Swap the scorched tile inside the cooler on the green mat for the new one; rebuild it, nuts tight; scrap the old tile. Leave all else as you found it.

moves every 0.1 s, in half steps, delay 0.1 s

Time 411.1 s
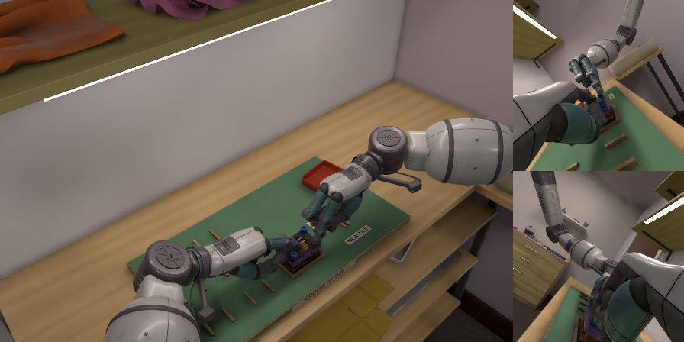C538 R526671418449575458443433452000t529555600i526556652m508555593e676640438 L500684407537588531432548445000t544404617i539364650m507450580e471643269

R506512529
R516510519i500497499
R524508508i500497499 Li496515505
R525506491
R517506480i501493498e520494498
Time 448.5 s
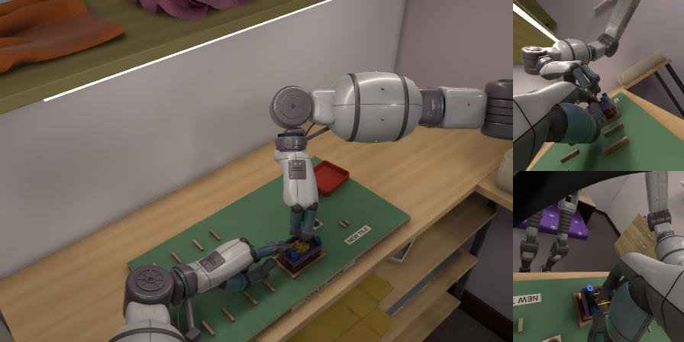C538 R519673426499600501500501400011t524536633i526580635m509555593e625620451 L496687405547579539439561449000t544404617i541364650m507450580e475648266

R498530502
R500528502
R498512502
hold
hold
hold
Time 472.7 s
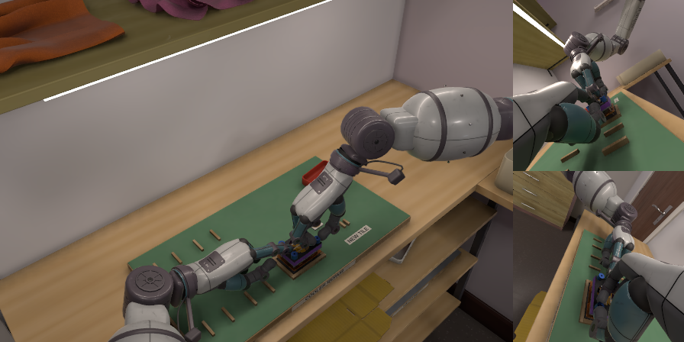C538 R526677419500600501410500457000t524544632i527571636m509556579e660624451 L496687405547579539439561449000t544404617i540363650m507450580e475648266

R503502507500554500500
R503504507502556500500
R505502505502556500500 Li499522505
R505502505500552500500
R503502506500534500500
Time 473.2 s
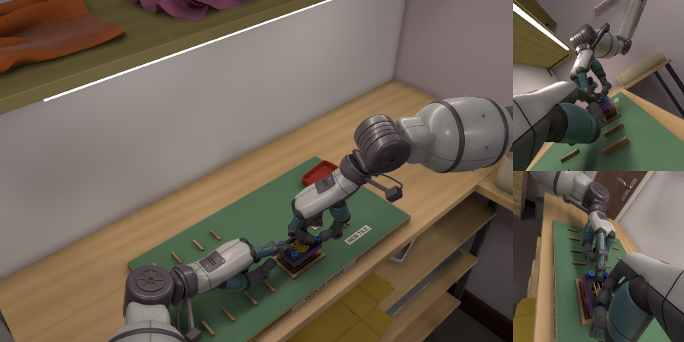C538 R527677420500600501400500497000t525544632i527571636m509556579e664628448 L496687405547579539439561449000t544404617i540364649m507450580e475648266

hold
hold
hold
Rt501508497i502490495 Li498521506
Rt500501500i500499500
Rt500499500i500501500
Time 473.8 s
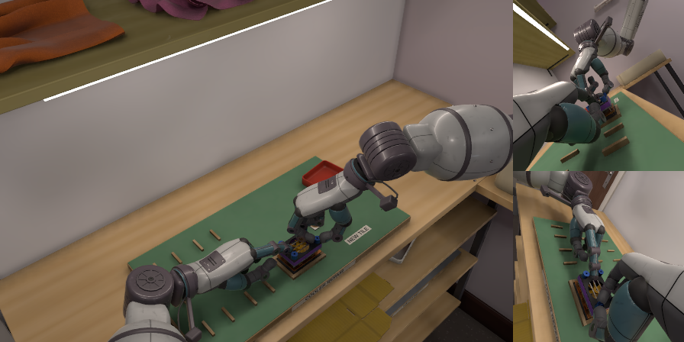C538 R527677420500600501401499512000t525544632i527571636m509556579e664631446 L496687405547579539439561449000t544404617i540364649m507450580e475648266

Li499522506
Rt500499499i500501499
Rt500498500
Rt500494500i500505499m500500501
Rt499493501i499508500m500499506
Rt499495501i499508500m500498509
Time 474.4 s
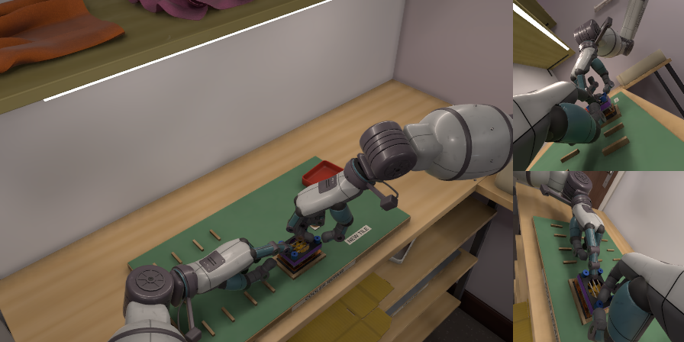C538 R527677420500600501401500512006t525539632i527576635m509556580e665631446 L496687405547579539439561449000t544404617i541363649m507450580e475648266

Rt499499501i499503500m500498509 Li498523507
Ri500499500m500500507
Rm500500505
Li498522506
Li498521506
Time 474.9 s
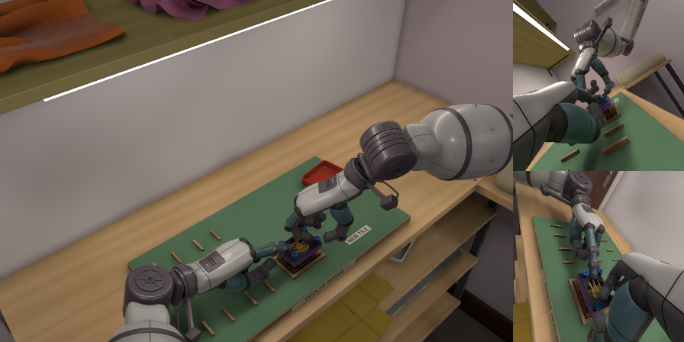C538 R527677420500600501401500512010t524537634i526580635m509554592e665631446 L496687405547579539439561449000t544404617i540364650m507450580e475648266

hold
R498500502
R498484500e498488509 Li498521505
R498470500500496500500 Li498520505
R498470500500476500500 Li498521505
R498488500500454498500 Li498522505
R496498503498438500500
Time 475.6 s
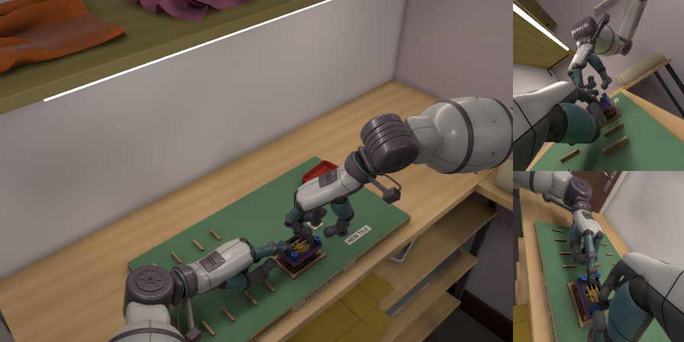C538 R527672420500600501400499506009t524537634i526580635m509554592e664628449 L496687405547579539439561449000t544404617i540364650m507450580e475648266

R496502503498430500500
R496502503498428500500
R496502501498428498500
R496504501498428498500 Li499521506
R496506501498428498500
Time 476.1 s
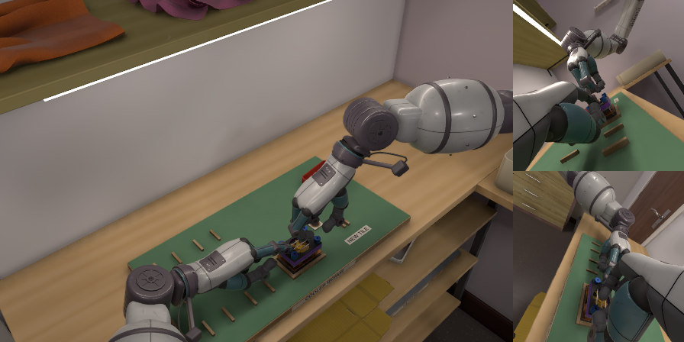C538 R527672419499600502413500451009t524537634i526580635m509554592e659621453 L496687405547579539439561449000t544404617i540364649m507450580e475648266

R496504501498428498500
R496506499498428498500e433496503
R496504499500428498500
R496504499500428498500
R496506499500428498500 Li498522506
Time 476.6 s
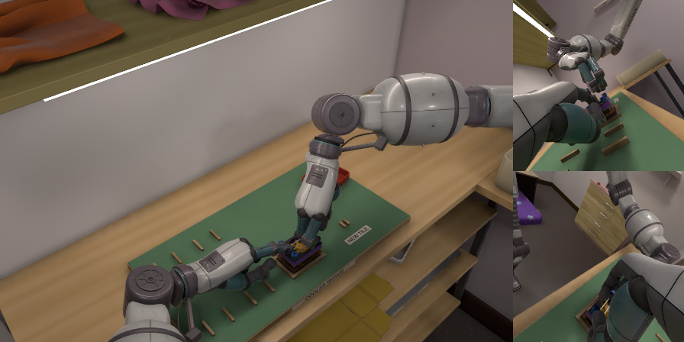C538 R526672419499600501458501409009t524537634i526580635m509554592e645620454 L496687405547579539439561449000t544404617i540364649m507450580e475648266

R496506499500434498500e426492498
R496504501500456498500
hold
hold
Li498523506
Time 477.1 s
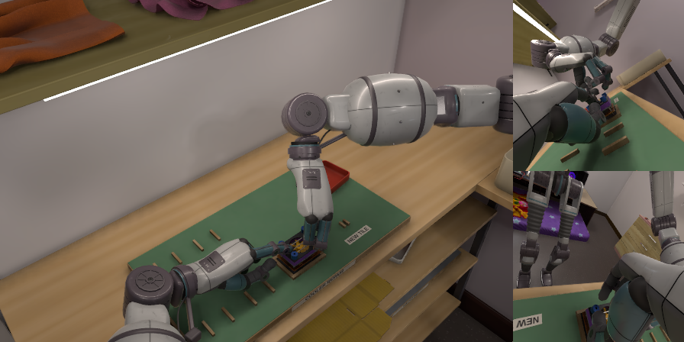C538 R526673418499600501500501400009t524537634i526580635m509554592e632619453 L496687405547579539439561449000t544404617i540363649m507450580e475648266

hold
R498512500
R498526502
R498530502
R498518502
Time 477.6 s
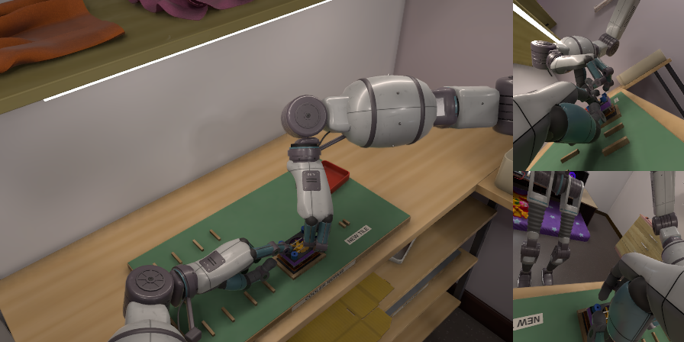C538 R526675418500600501500501400009t524537634i526580635m509554592e631620453 L496687405547579539439561449000t544404617i540364649m507450580e475648266

hold
hold
Ri500498500
Rt500503500i501495500
hold
Rt500504500i501495500 Li498523506
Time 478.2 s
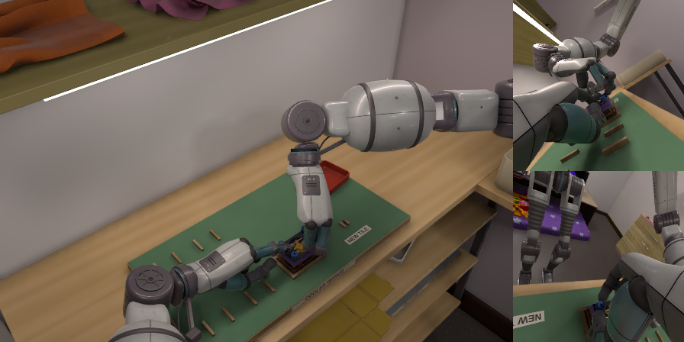C538 R526677418500600501500501400007t524538634i526577636m509554592e631621452 L496687405547579539439561449000t544404617i540364650m507450580e475648266

Rt500503500i500495500
Rt500503500i500495500
Rt500503500i500500499
Rt500504499i500501499
Rt500503498i501495498
Rt501509495i502488495m500500497
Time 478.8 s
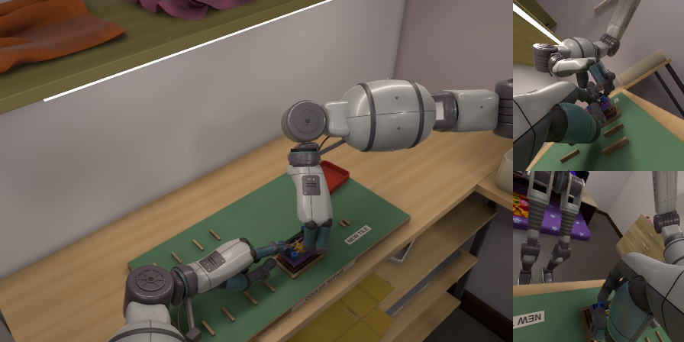C538 R526677418500600501500501400001t524543634i527574635m509554592e631620452 L496687405547579539439561449000t544404617i540364650m507450580e475648266

Rt502514492i503482491m500499496
R498502502500498500500t503516492i504482490
Rt502516492i504482490m500500496
Rm500500496
Rm500500496
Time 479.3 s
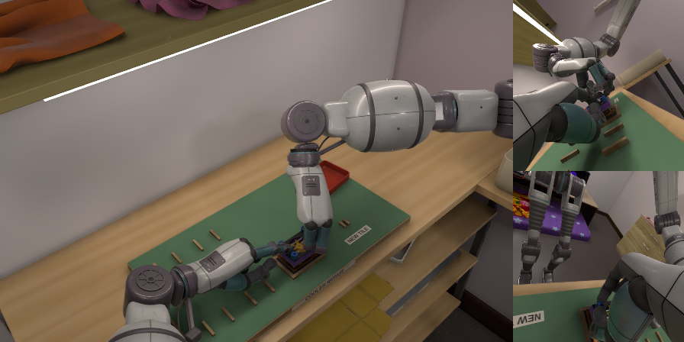C538 R526677418500600501501501400000t524544633i527572635m509553587e631621452 L496687405547579539439561449000t544404617i540364650m507450580e475648266

Rm500500496
hold
Rm500500496
R499502504500512500500
R499502504500532500500
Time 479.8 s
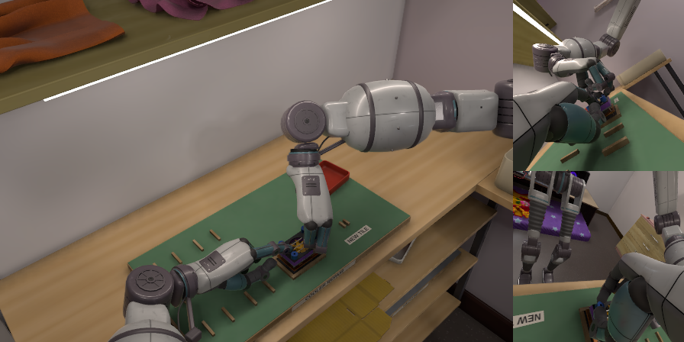C538 R526677418500600501500501400000t524544633i527571635m509553581e631621452 L496687405547579539439561449000t544404617i540364650m507450580e475648266

R501502506500548500500m500502498
R501502506500554500500e556502503
R501502506500554500500
R499502506500554500500
R501502506500544500500
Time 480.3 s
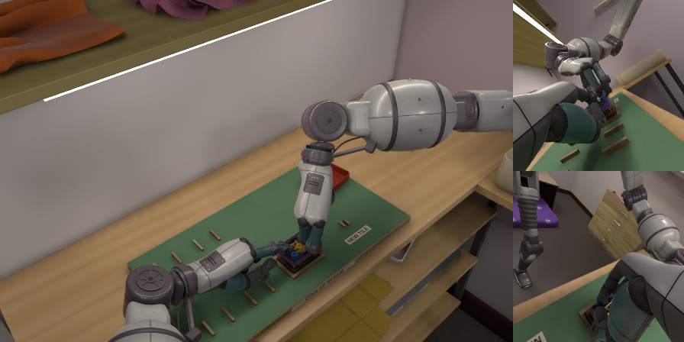C538 R526677419500600501461501408000t523544633i527572636m509555579e642621453 L496687405547579539439561449000t544404617i540364650m507450580e475648266

R501502504500524502500
hold
hold
Li499523505
R499502504500504500500
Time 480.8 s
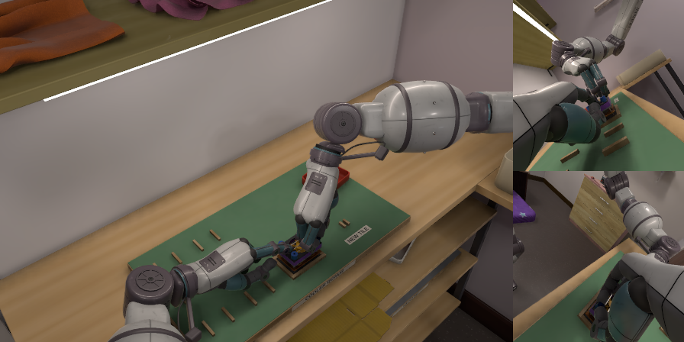C538 R526677419499600501447500415000t523544633i527571636m509555579e648622453 L496687405547579539439561449000t544404617i540364650m507450580e475648266

R499502506500522498500
R499504506500540498500 Li499523506
R501502506500552500500e545494501
R503502506500554500500
R501502506502554500500
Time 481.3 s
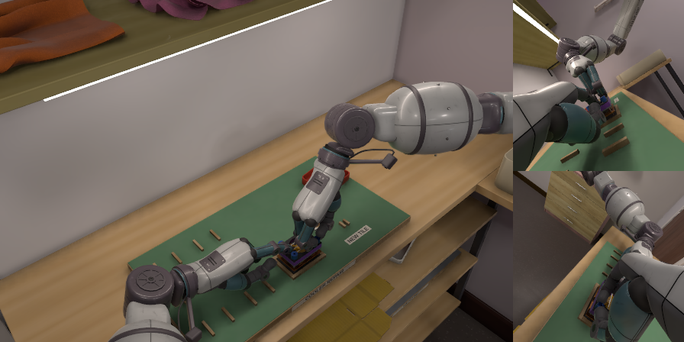C538 R526677419500600500426500433000t523544633i527572636m509555579e653622452 L496687405547579539439561449000t544404617i540364649m507450580e475648266

R501502506502552500500
R501502506500534502500
hold
R501502504500502500500
Li498523506
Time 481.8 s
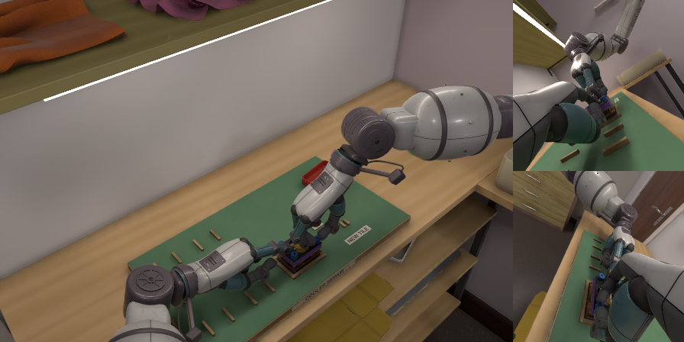C538 R526677419499600500410499456000t523544633i527571636m509555579e660622452 L496687405547579539439561449000t544404617i540364649m507450580e475648266

hold
R501502506500512500500
R502502508500532498500
R503502507500548498500
R503502507502554500500
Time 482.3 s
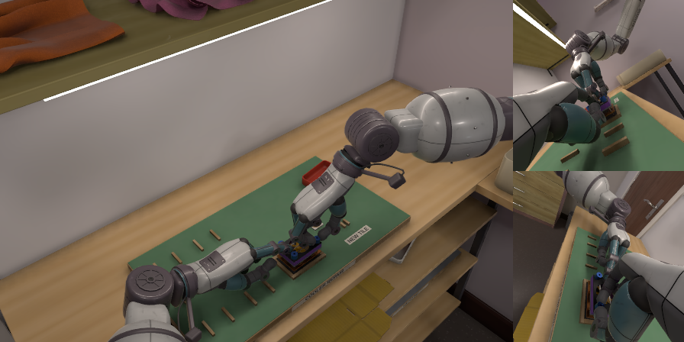C538 R526677419500600500405500469000t523544633i527571636m509555579e662623451 L496687405547579539439561449000t544404617i540364649m507450580e475648266

R503502506502554500500
R505502505502556500500
R503502506500544500500t504515492i504481488
R503502506500524500500
Li498524507
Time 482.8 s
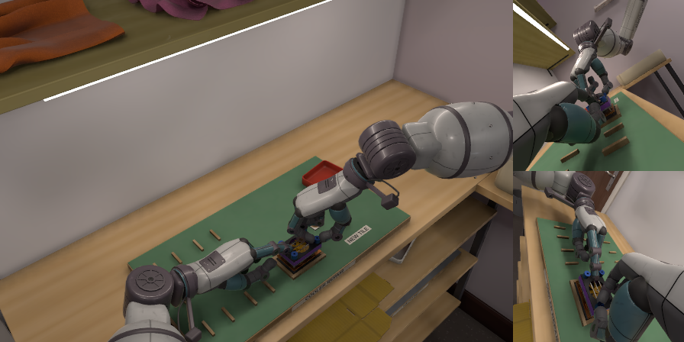C538 R527677420499600500401499510000t524544633i527571636m509555579e664629448 L496687405547579539439561449000t544404617i540364649m507450580e475648266

hold
hold
Rt502512495i502486492
Rt501504498i501495497 Li499523506
Rt500499500i501500500 Li499522506
Ri501501500
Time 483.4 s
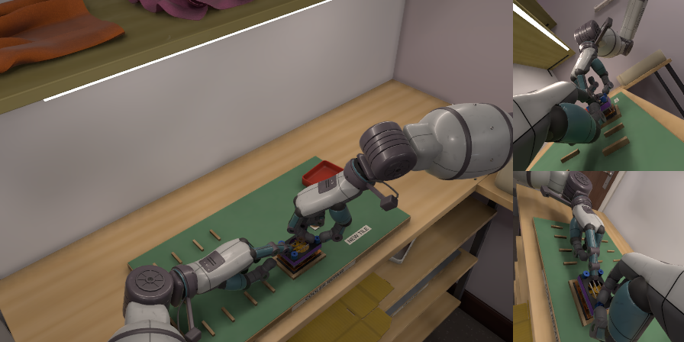C538 R527677420499600501401499511000t524544633i527571636m509555579e664630447 L496687405547579539439561449000t544404617i540364650m507450580e475648266

Rt500499500i500501500
Rt500499500
Rt500497499i499502499
Rt500493500i499508499m500499504 Li498521505
Ri498508499m500499508
Rt500497501m500498509
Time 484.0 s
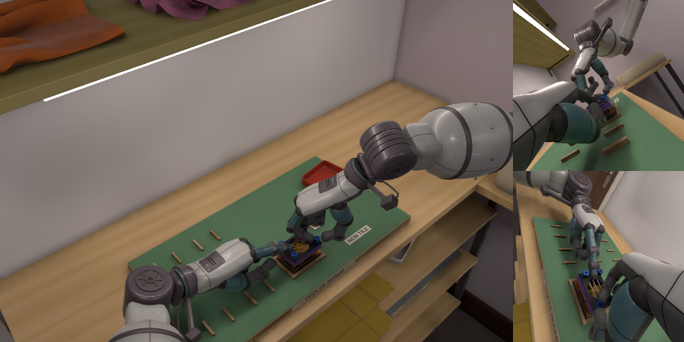C538 R527677420499600501401499511005t524540632i527576636m509555580e665630447 L496687405547579539439561449000t544404617i540364650m507450580e475648266

Ri499501500m500500508 Li499522505
Ri500499500m499500506
Ri500498500
Rm500501503
hold
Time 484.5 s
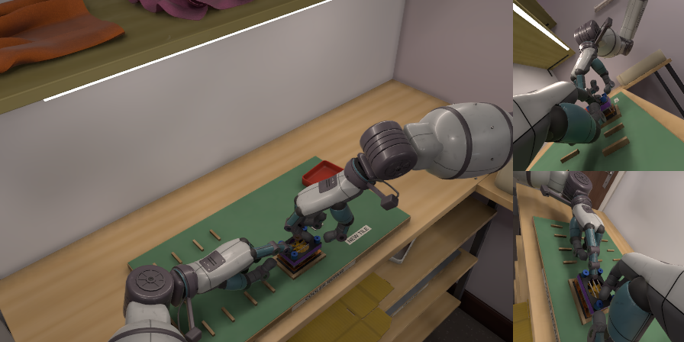C538 R527677420499600501401499511010t524537633i526580635m508554592e665630447 L496687405547579539439561449000t544404617i540364649m507450580e475648266

Li498521506
R498492500
R498476500
R496468501500488500500
R496478501500464500500
R496492503500444500500e494458522
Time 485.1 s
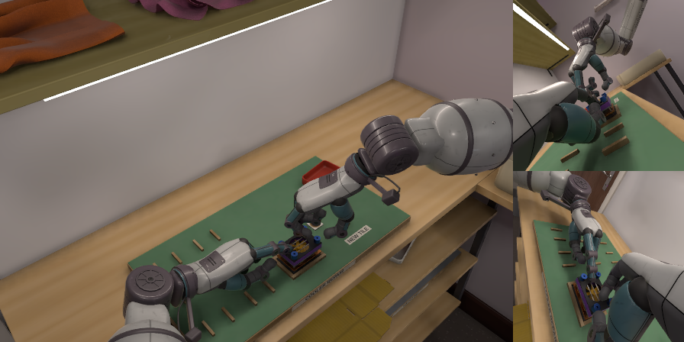C538 R527673420499600501400499509010t524537633i526580635m509555593e664628448 L496687405547579539439561449000t544404617i540363649m507450580e475648266

R498500502498434498500
R496502503498430498500 Li499522506
R496504501498428500500
R494504501498428500500
R496504501498430500500
